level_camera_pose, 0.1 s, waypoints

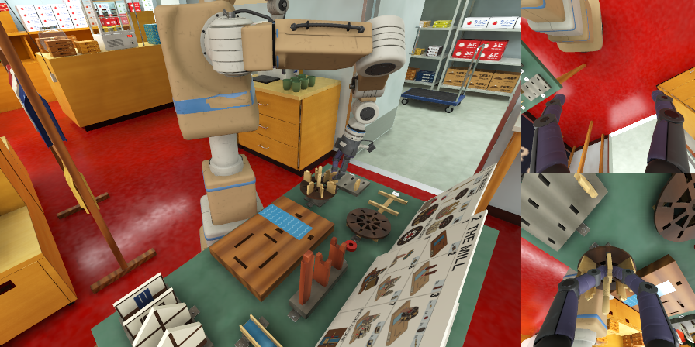R 231 493 725, -26 97 1, -1 1 -100, 0, tips 0 -7 146, 0 10 146. L 69 234 1213, 0 100 0, -27 0 96, 126, tips 0 75 146, 0 -74 147. Base. Camera 597, -2 55 84, 100 4 0
R558623431474597501499501400000t500500500i500500500 L517558553500600500473500596126t500500500i500500500 B500500500

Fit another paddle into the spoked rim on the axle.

R558623431474597501498500400000t500513493i500480490 L517558553500600500474500597126
